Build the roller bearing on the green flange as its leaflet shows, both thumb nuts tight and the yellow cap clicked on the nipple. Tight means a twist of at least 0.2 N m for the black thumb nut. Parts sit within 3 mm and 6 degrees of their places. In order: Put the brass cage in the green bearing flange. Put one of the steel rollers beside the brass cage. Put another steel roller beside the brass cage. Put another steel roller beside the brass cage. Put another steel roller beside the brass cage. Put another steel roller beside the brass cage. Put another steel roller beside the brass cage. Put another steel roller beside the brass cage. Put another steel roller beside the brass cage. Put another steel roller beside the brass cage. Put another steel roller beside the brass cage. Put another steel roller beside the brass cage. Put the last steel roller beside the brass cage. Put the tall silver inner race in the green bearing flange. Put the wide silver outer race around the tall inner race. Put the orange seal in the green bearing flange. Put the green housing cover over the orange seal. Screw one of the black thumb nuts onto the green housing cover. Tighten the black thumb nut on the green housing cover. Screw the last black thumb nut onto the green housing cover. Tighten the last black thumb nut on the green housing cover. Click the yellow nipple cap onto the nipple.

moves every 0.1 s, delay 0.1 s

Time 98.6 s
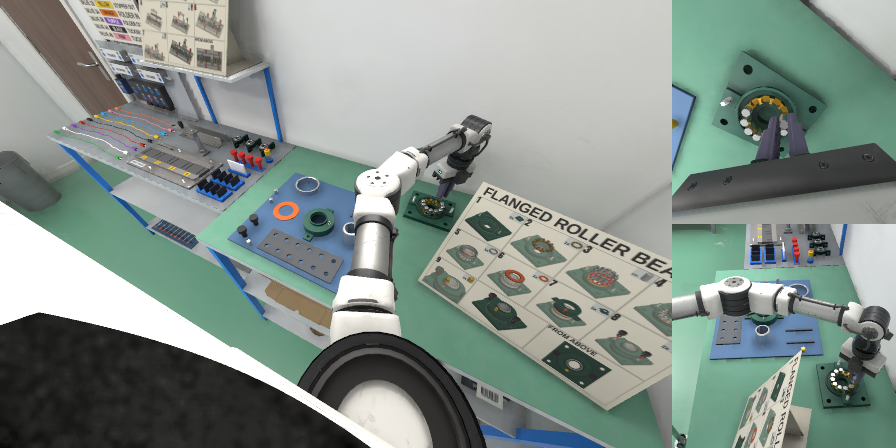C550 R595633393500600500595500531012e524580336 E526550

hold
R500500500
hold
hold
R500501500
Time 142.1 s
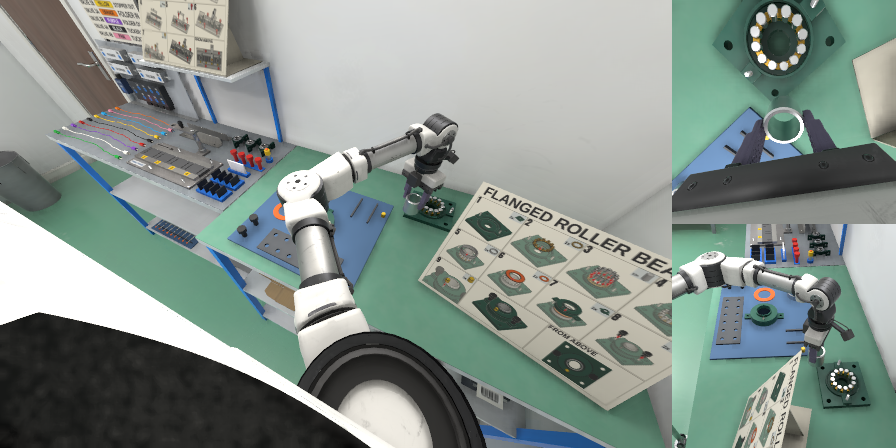C550 R573626382500600500555500416052e495578336 E526550

R546499520e554495505
R534502515e540498502
R520505510e525500501
R507505505
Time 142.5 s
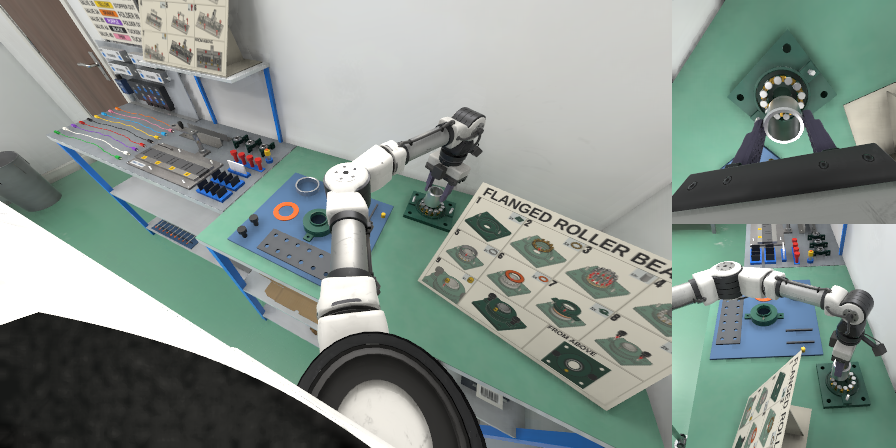C550 R587627387500600500555500416052e512577337 E526550

hold
hold
R500498500
hold
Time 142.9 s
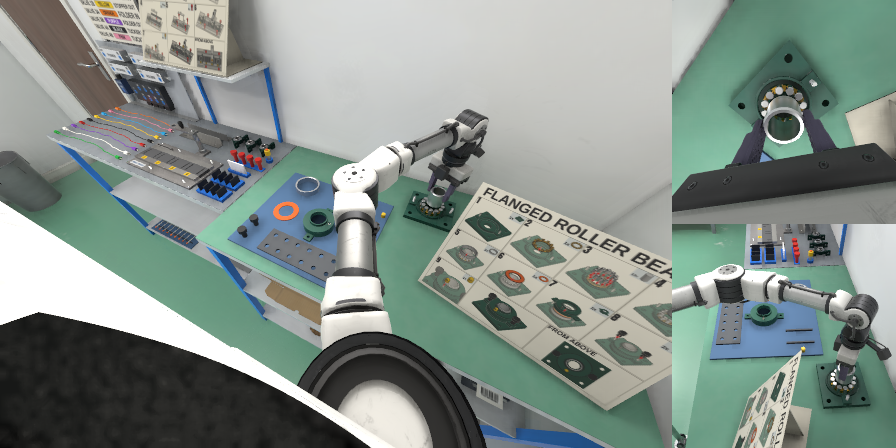C550 R588628388500600500555500416052e513578337 E526550

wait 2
R500500500
R500502500
R500505500
R499505500
R499505499
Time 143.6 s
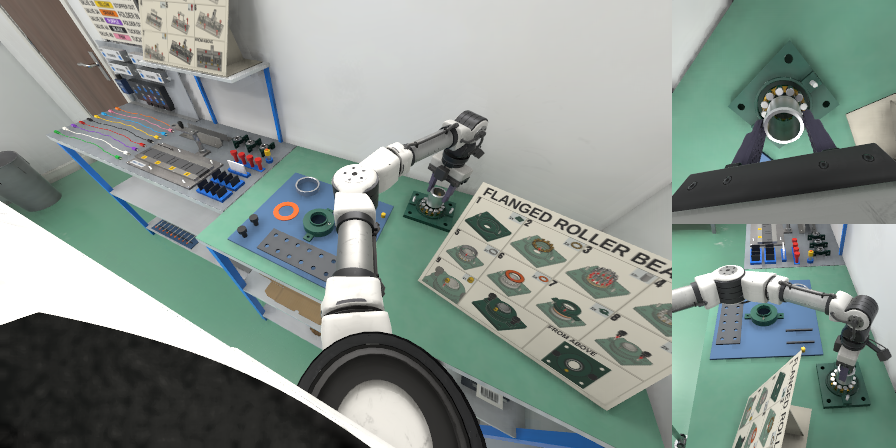C550 R588629388500600500555500416052e513579337 E526550

R500505499
R500505500
R500505500
R500505500
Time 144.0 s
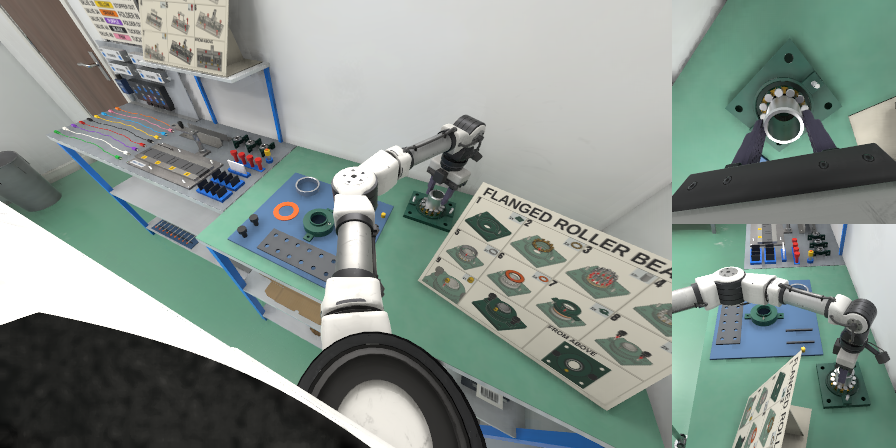C550 R588632388500600500555500416052e513580337 E526550

R500504500
R500504500
R500504500
R500505500
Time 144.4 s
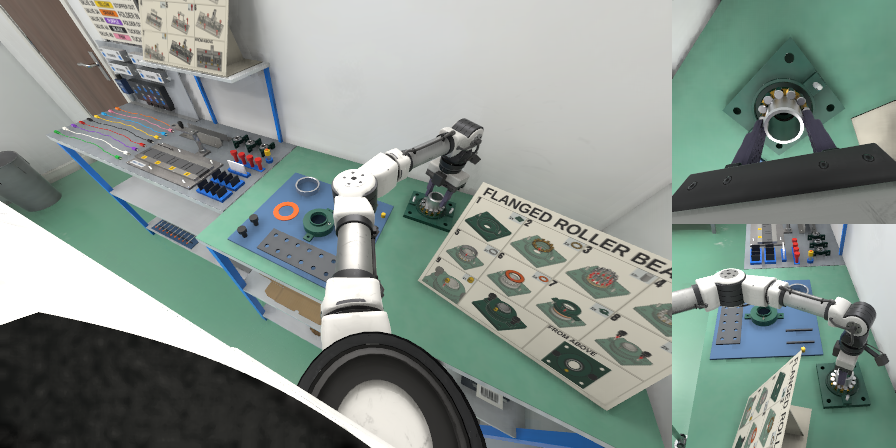C550 R588634388500600500555500416052e513582337 E526550

R500504500
hold
R500502499
hold
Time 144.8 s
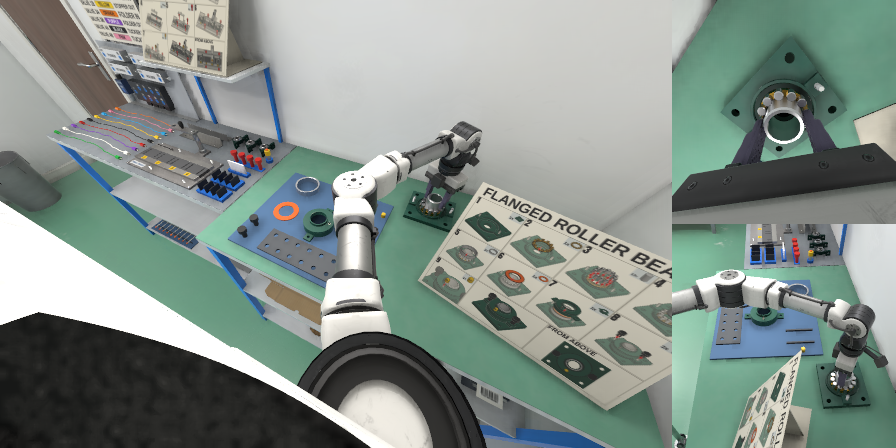C550 R588635388500600500555500416052e513582337 E526550

hold
R500499500
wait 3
R500500500500500500515
R500500500500500500507
hold
hold
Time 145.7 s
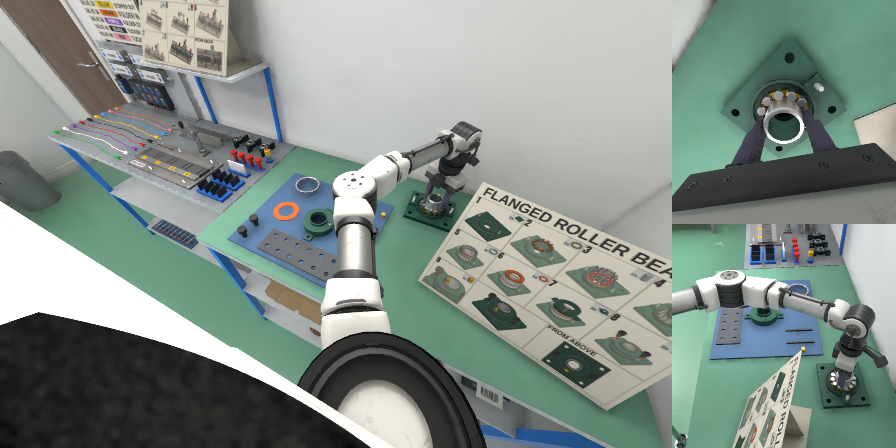C550 R588635388500600500555500416056e513582337 E526550

hold
hold
R500499500
R500493500
R499485500
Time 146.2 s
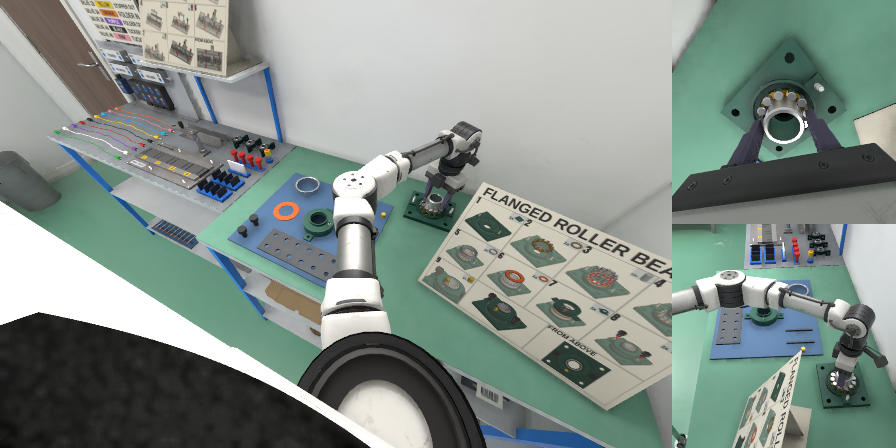C550 R588635388500600500555500416059e513582337 E526550

R494478501
R485477504
R468484509
R453494512499500500540e465495499
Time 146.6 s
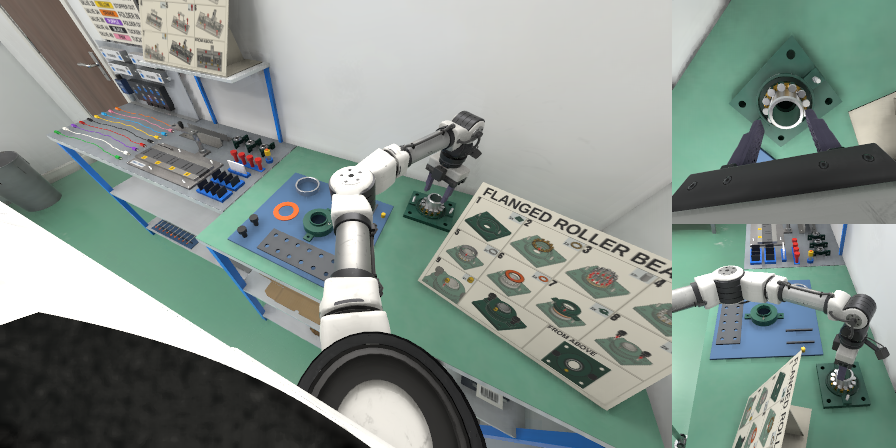C550 R582626390500600501555500416059e508578337 E526550

R444501514499500500540
R443503515500500500540
R444504515500500501540
R444504514500500501540e465500492
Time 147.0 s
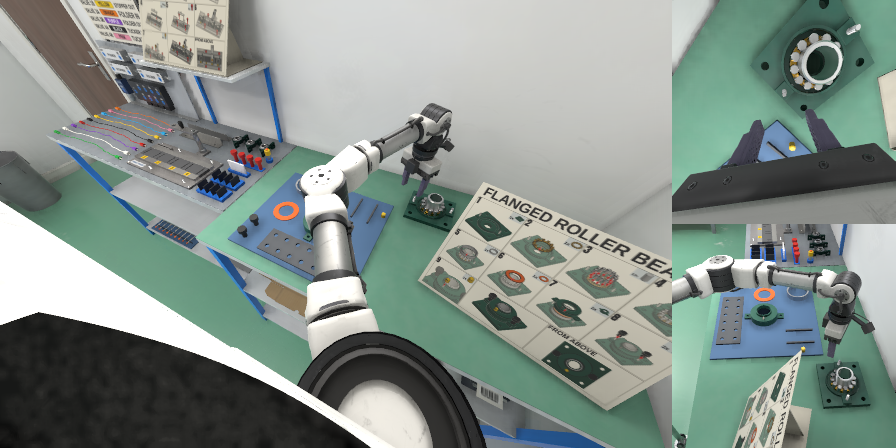C550 R561627395500600500555500416070e492579335 E526550

R444504514500500500528
R443504515
R443504515
R443504515e475499491
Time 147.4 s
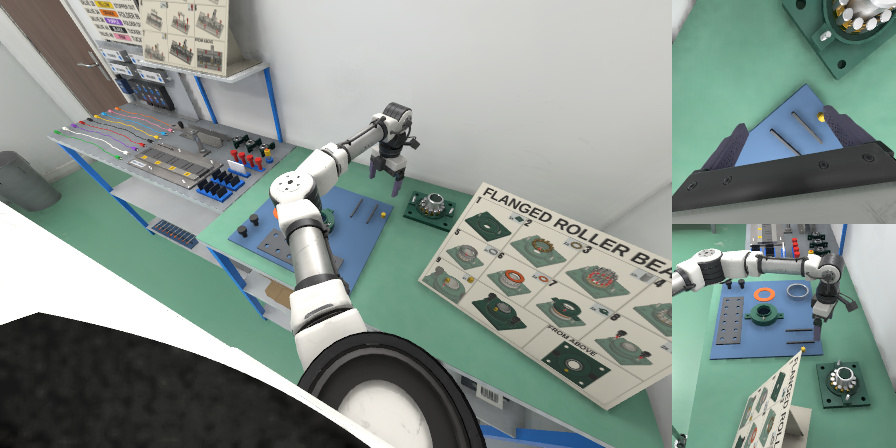C550 R535629402500600500554500416105e479580332 E526550

R443504514e478497492
R443504515
R444504515
R444506514
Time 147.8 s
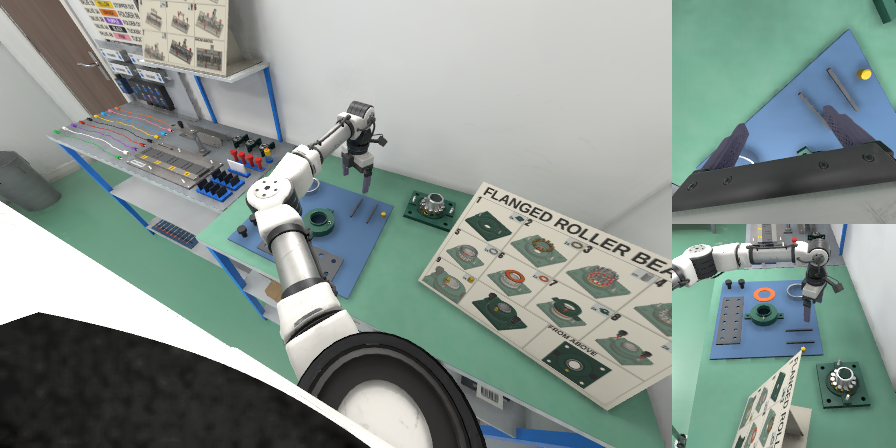C550 R512630409501600500554500416105e471580328 E526550

R443504515e489498494
R444504515e494497497
R444504514e497496499
R448506513
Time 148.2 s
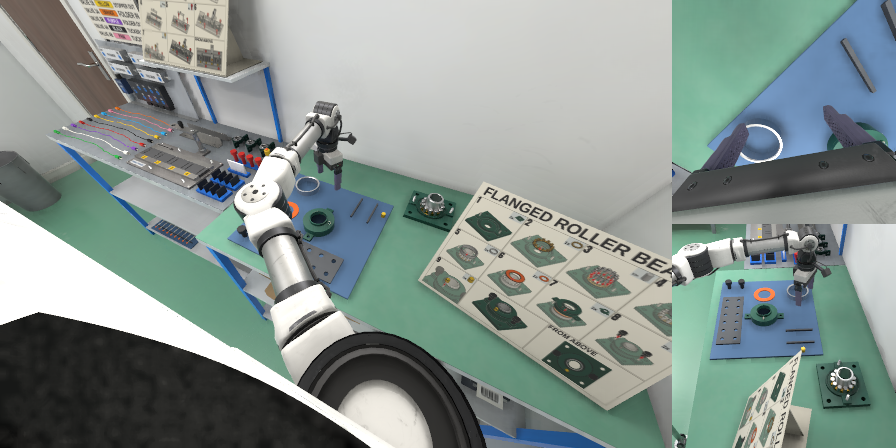C550 R492632414501600500554500416105e468580327 E526550

R460507510500500501500
R476507507
R490506503
hold
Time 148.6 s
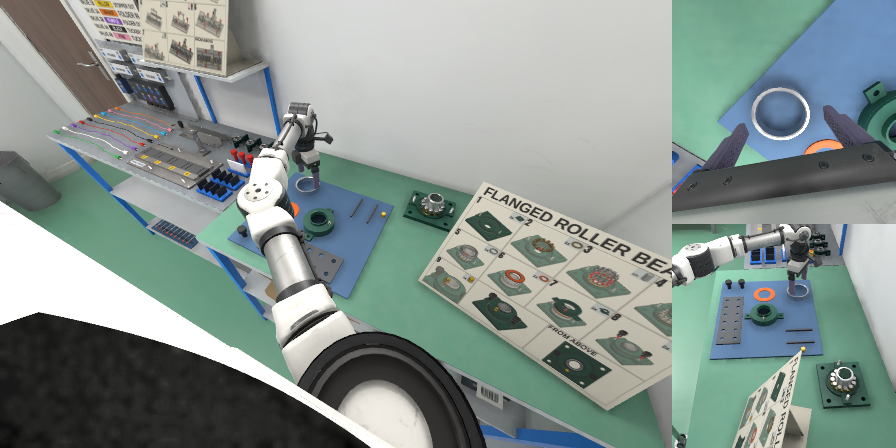C550 R477634418500600500554500416105e470580328 E526550

hold
R500500500
hold
hold
hold
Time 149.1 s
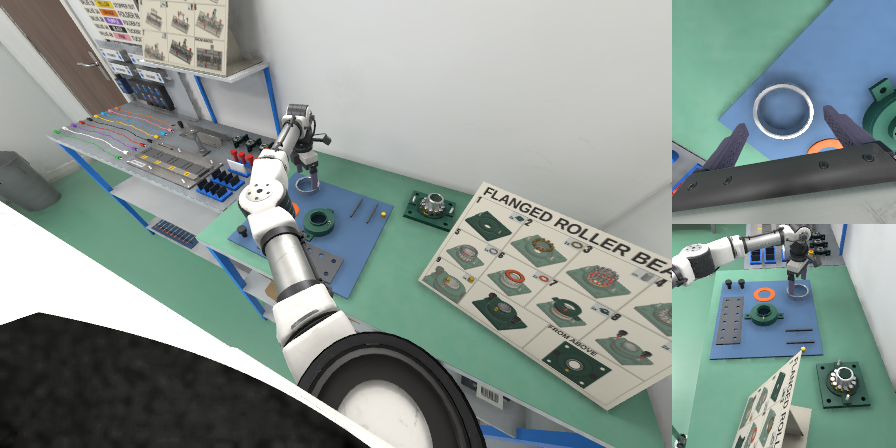C550 R477635418500600500554500416105e470580328 E526550

R500507501
R500515501
R500520501
R500518501
R500511500
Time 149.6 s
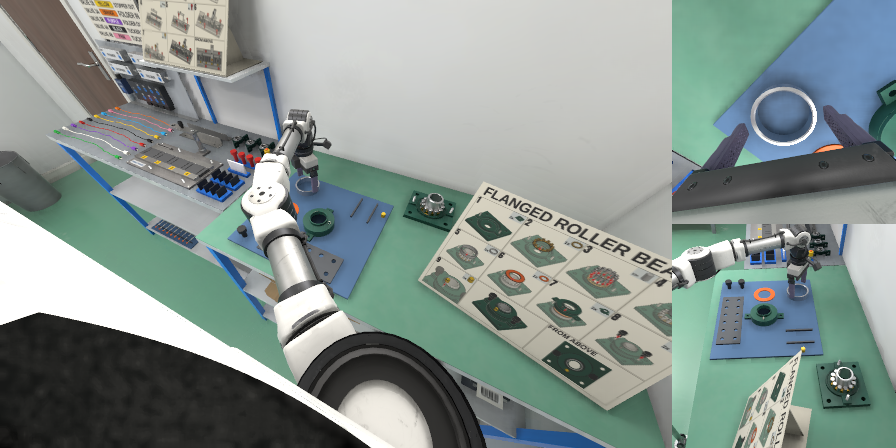C550 R477641418500600500554500416105e471583328 E526550

hold
hold
R500500500500500500479
R500500500
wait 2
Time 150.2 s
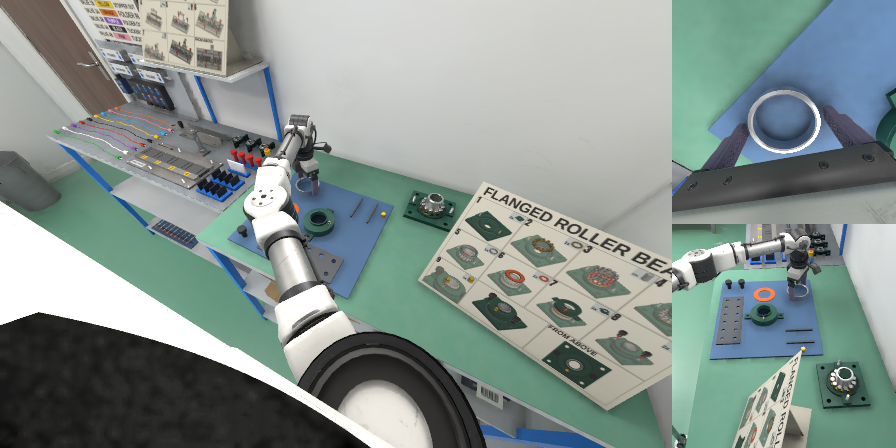C550 R477642418500600500554500416105e471584328 E526550

hold
hold
hold
hold
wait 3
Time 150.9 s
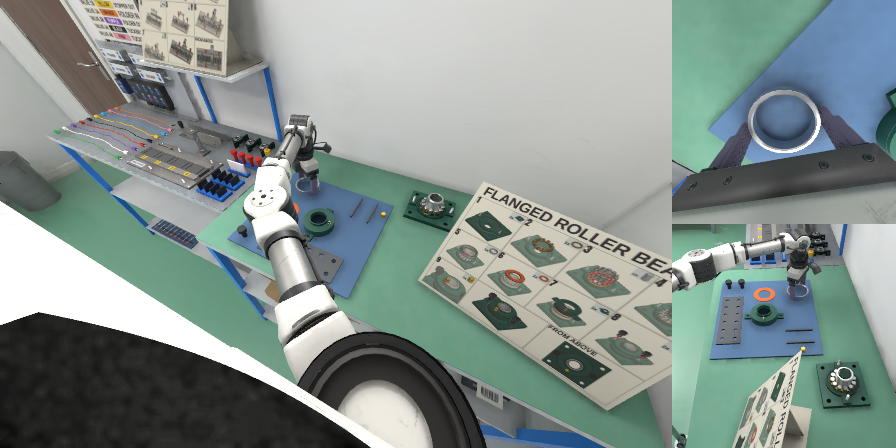C550 R477642418500600500554500416092e471584328 E526550

R500500500500500500492
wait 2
R500492500
R503485499
R517479496500501500500
R533479492500502500500e493491496
R546484489500503500500e495493496
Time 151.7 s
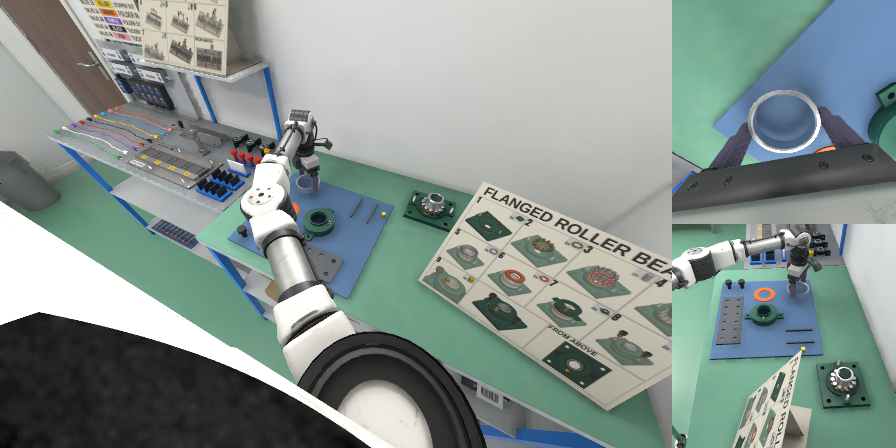C550 R484635417500600500553500415092e469580327 E526550

R551489486500504500500e498497499
R554491486500504499500e502499500
R555495485500504499500e506502503
R555494486500504500500e511500506
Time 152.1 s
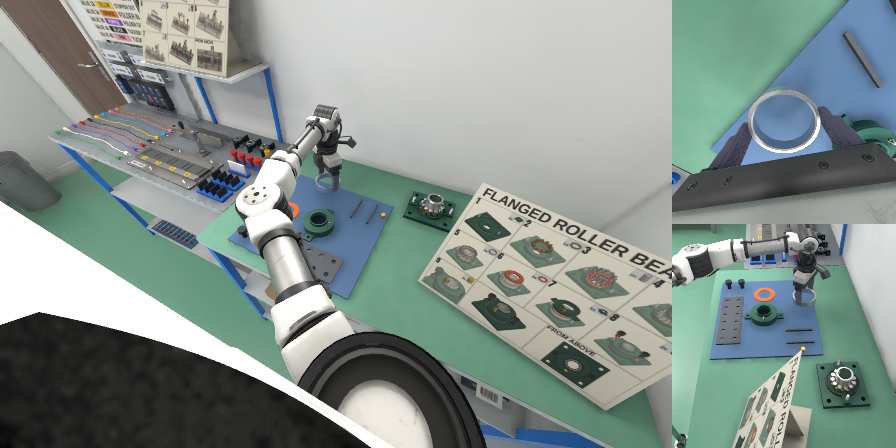C550 R502633411500600500549500413092e469581327 E526550

R555493485499504500500e514499506
R555492485499504500500e517498507
R555492486500503499500e519495509
R555494486500503500500
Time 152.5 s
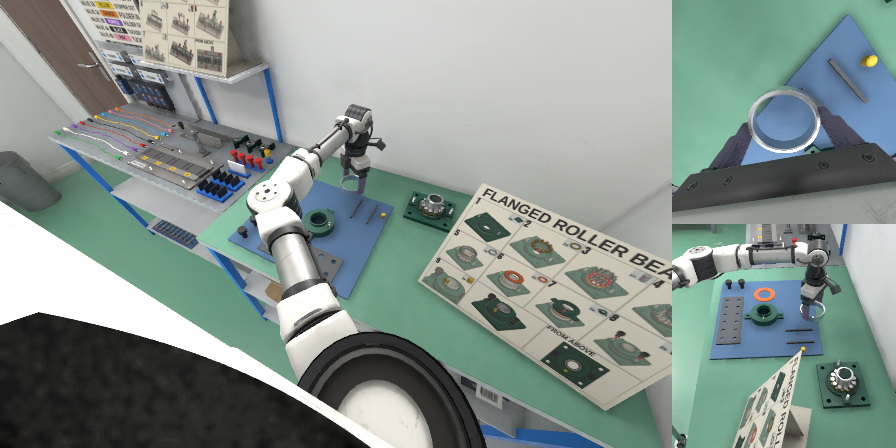C550 R525631405500600500544500410092e476581330 E526550

R554493486500504500500
R555493486500504500500
R555494486500504500500e530495509
R555494486500504500500e530494507
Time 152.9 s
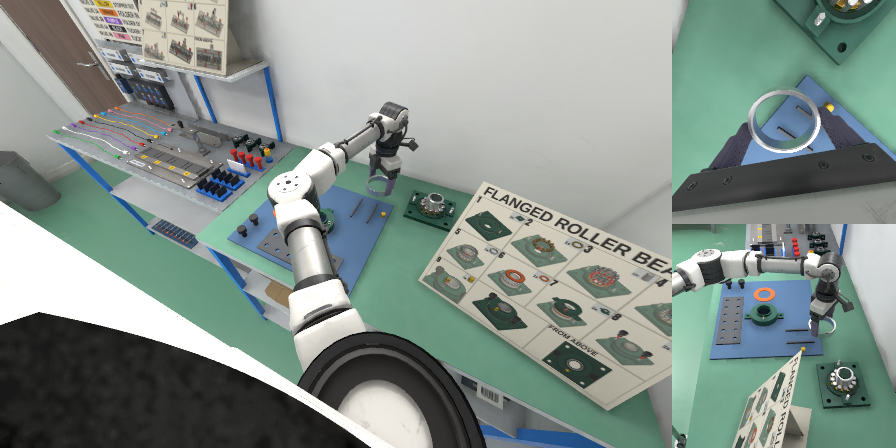C550 R547628399500600500540500408092e487579334 E526550

R554493485500504499500e533495508
R554493485500504499500e535497507
R554493486500503500500e538496505
R553495487500503500500e541497504
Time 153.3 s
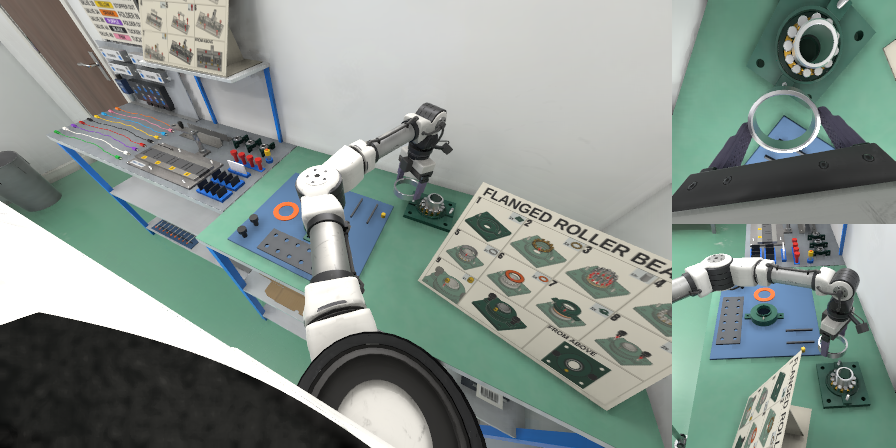C550 R573625392500600500534500406092e502577337 E526550

R549497488500503500500e536497503
R534503491500503500500
R519507495
R507506498
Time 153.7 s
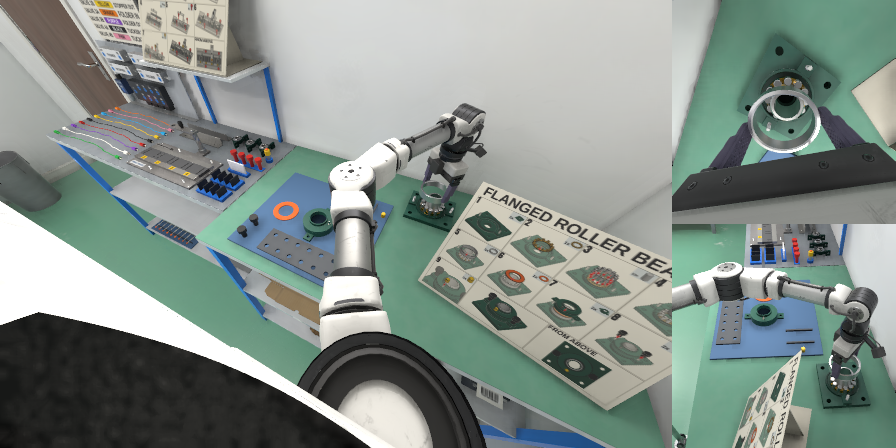C550 R587625389499600500531500405092e513577337 E526550

hold
hold
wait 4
R500500500
R500502500
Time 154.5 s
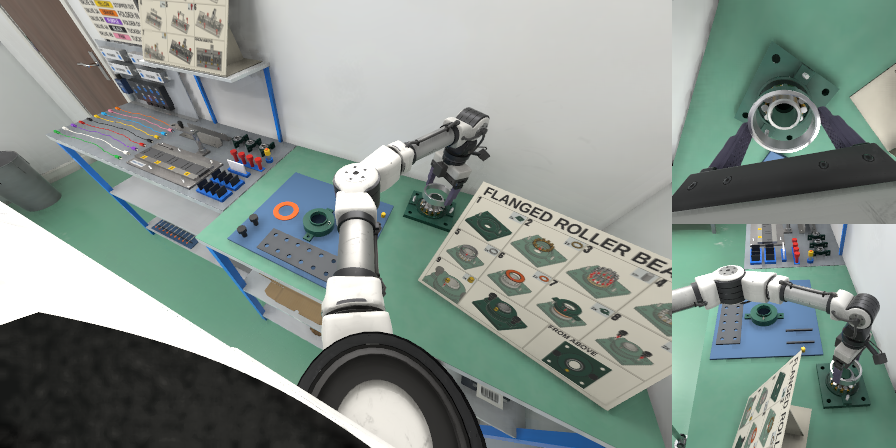C550 R588627388500600500531500405092e514578337 E526550

R500504500
R500505500
R500505500
R500505499
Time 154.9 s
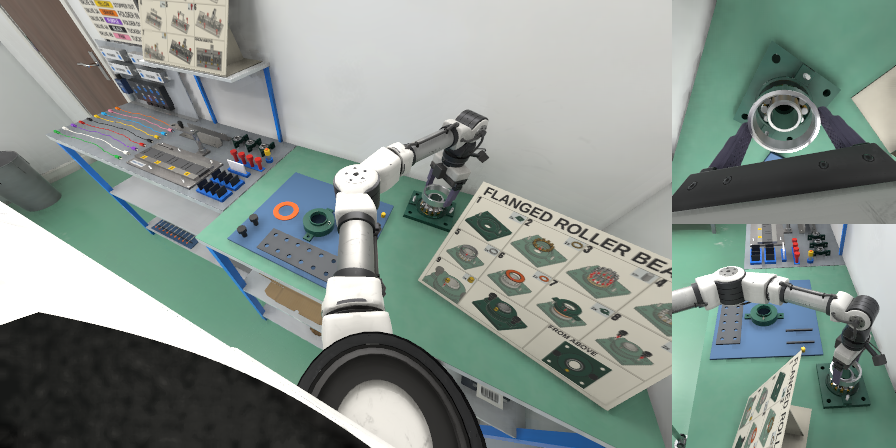C550 R588629389500600500531500405092e514579337 E526550

R500505499
R500505500
R500505500
R500505500
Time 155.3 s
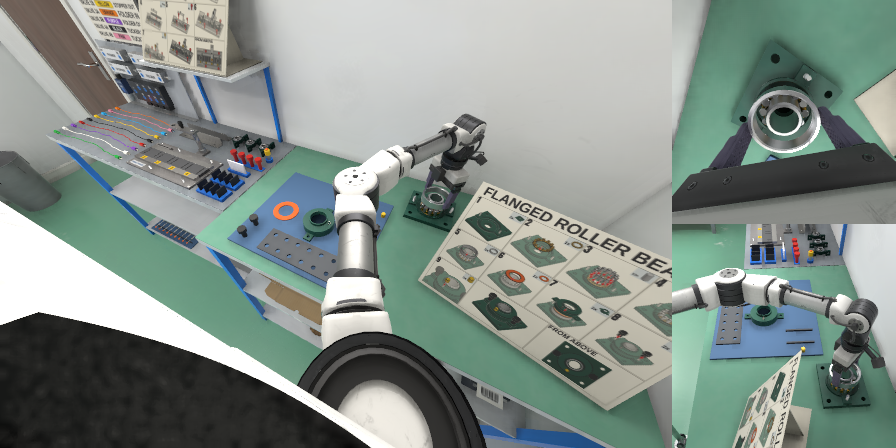C550 R588631388500600500531500405092e514580337 E526550

R500505500
R500505500
R500505500
R500505500
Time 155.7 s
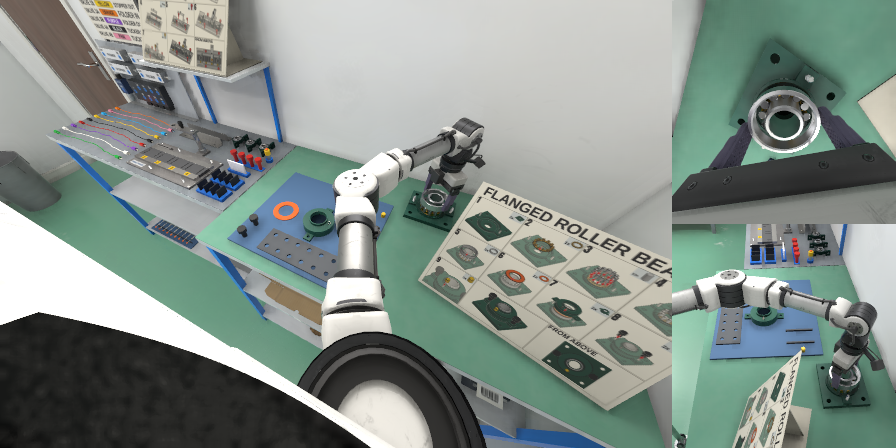C550 R588634388500600500531500405092e514582337 E526550

R500505500
R500505499
R500505499
R500504500
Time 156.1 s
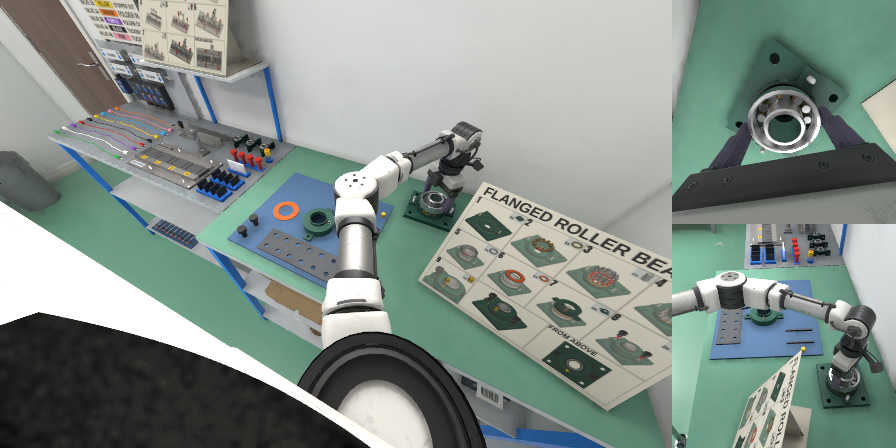C550 R588636388500600500531500405092e514583337 E526550

R500504500
R500505500
R500505500
R500505500e500499500
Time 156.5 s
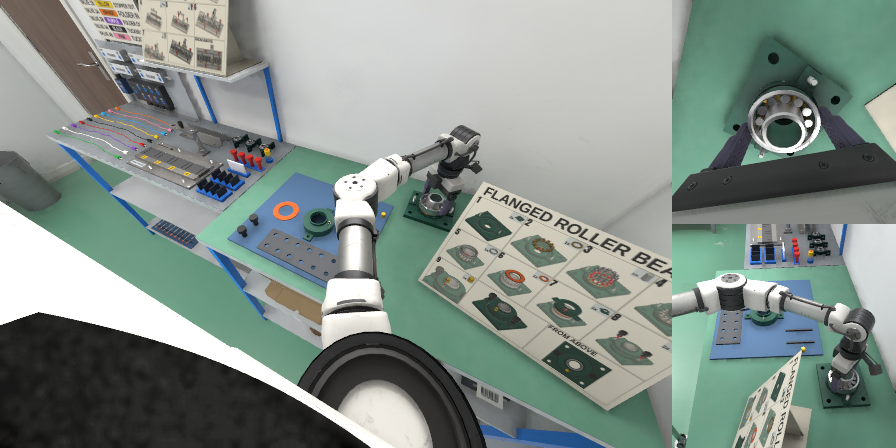C550 R588639388500600500531500405092e514584337 E526550

R500504500
R500505500
hold
hold
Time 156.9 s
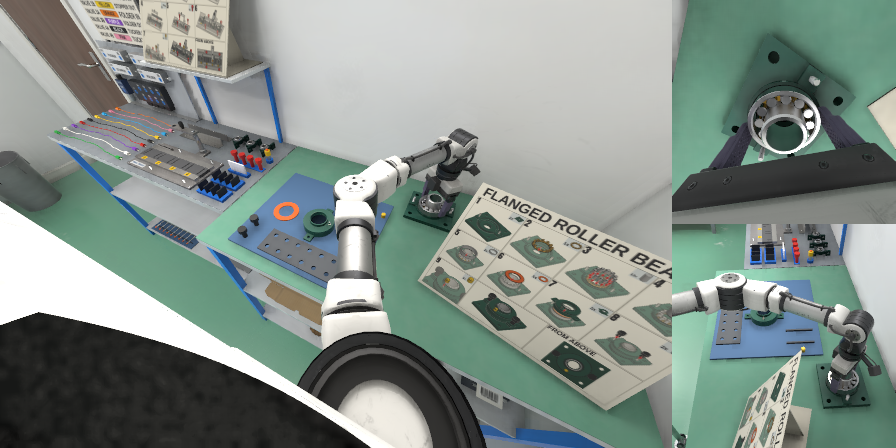C550 R588640389500600500531500405092e514584337 E526550

R501503499
R500500499
R500498499
R499498499
hold
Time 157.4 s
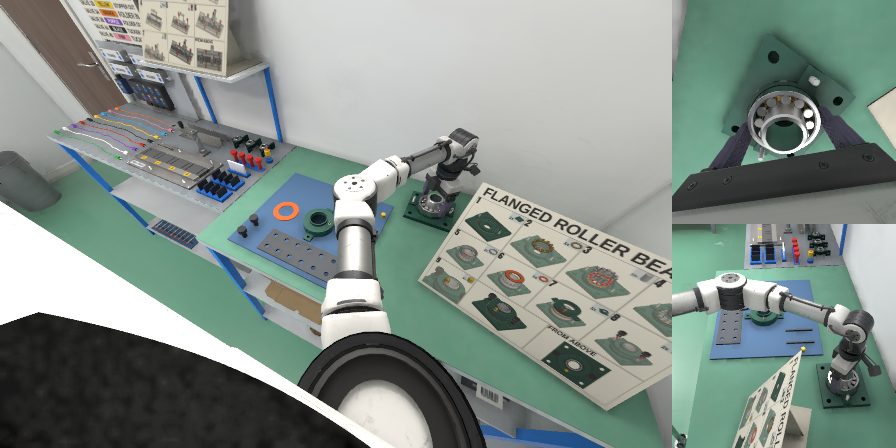C550 R588640388500600500531500405092e513584337 E526550

R499498499
R499499499
R500500499
R500501499
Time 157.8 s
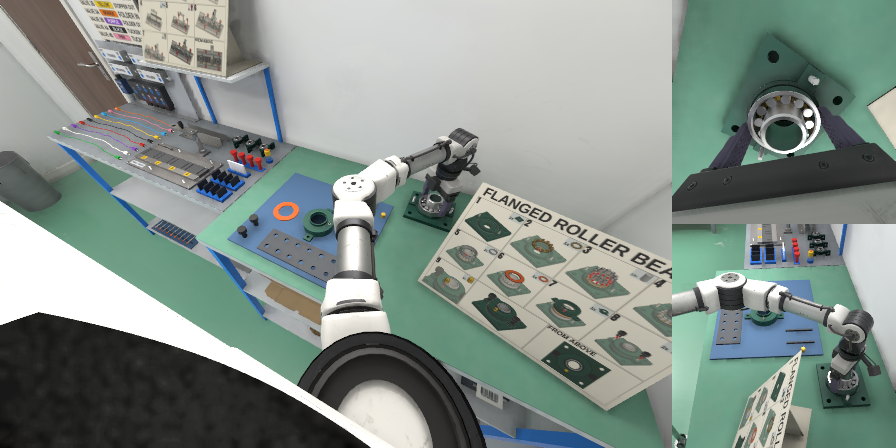C550 R588640388500600500531500405092e513584337 E526550

R500502500500500500500
R500503500
hold
hold
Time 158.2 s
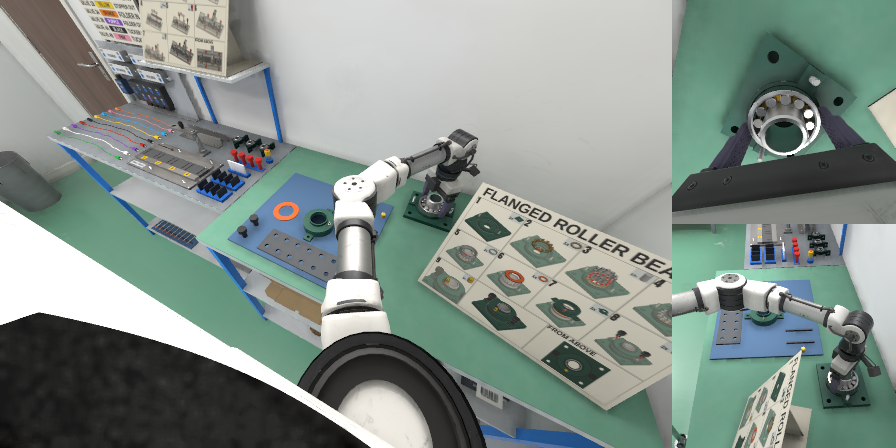C550 R588641388500600500531500405092e513585337 E526550

R500501500
hold
hold
R500499500
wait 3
R500500500500500500514
R500500500500500500507
hold
hold
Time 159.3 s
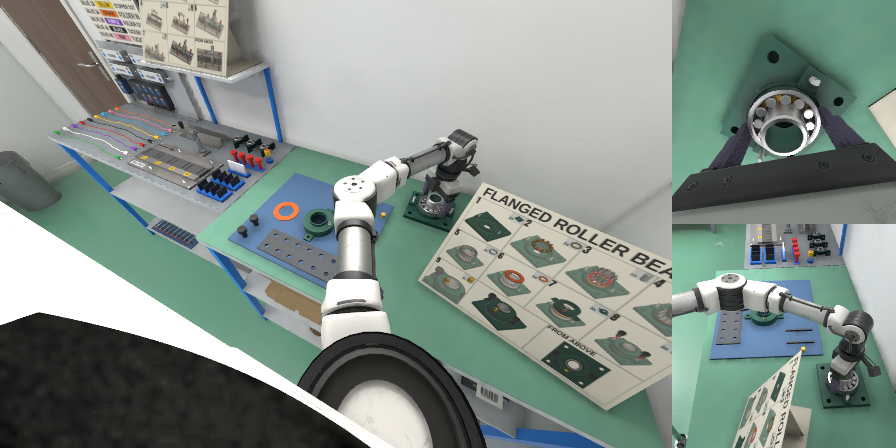C550 R588641388500600500531500405095e513585337 E526550

hold
hold
R500498500
R500491500
R500482500
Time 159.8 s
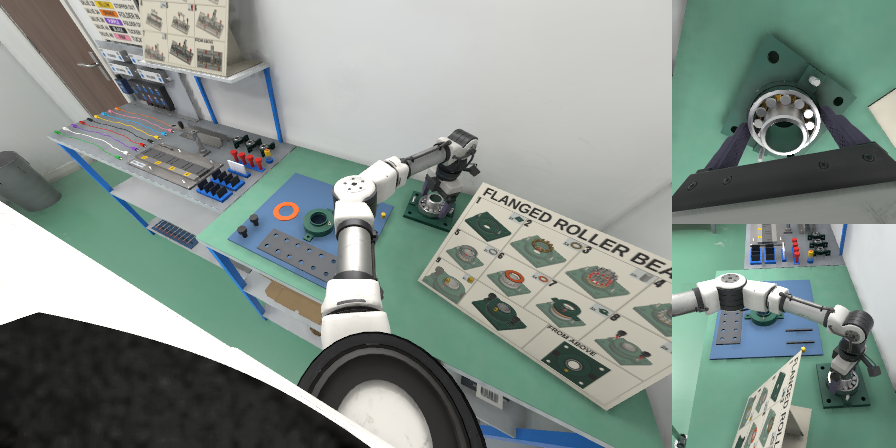C550 R588638388500600500531500405099e513584337 E526550

R499470500
R495465500
R481472499e481486500
R465484500500500500505e465490499
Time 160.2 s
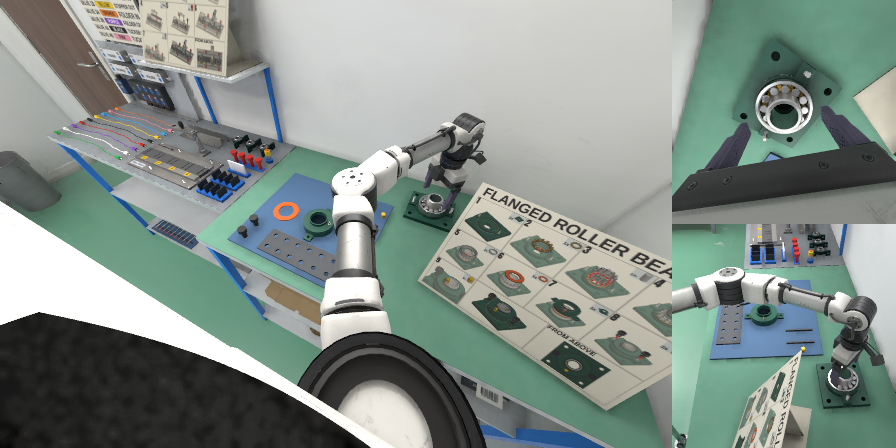C550 R583627388500600500531500405099e510579337 E526550

R451495500
R446501499
R443504499
R443505499
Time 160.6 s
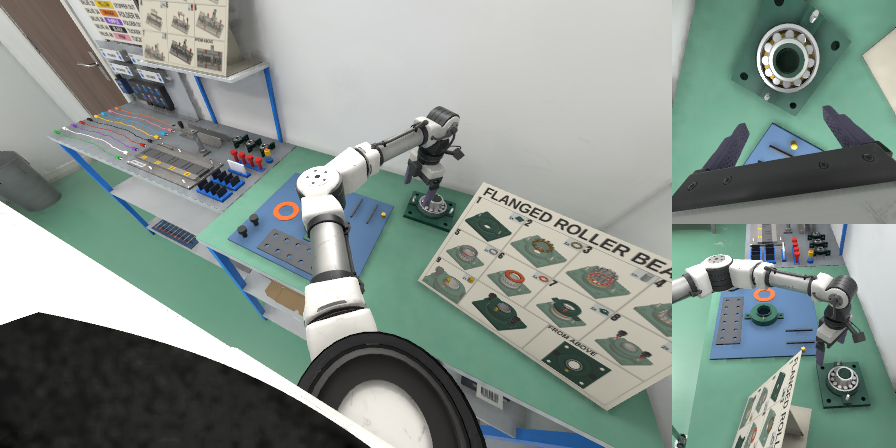C550 R563626388500600500531500405104e490580335 E526550

R443505500e454503486
R443505500e456501484
R443505499e458503482
R443505499e461504481
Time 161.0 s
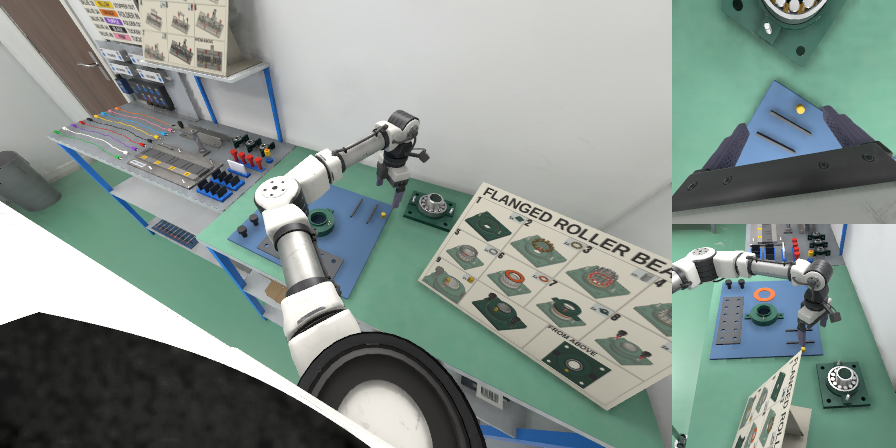C550 R537629388500600500531500405104e472582329 E526550

R443505499
R443505499
R443505499
R443505500e469502476
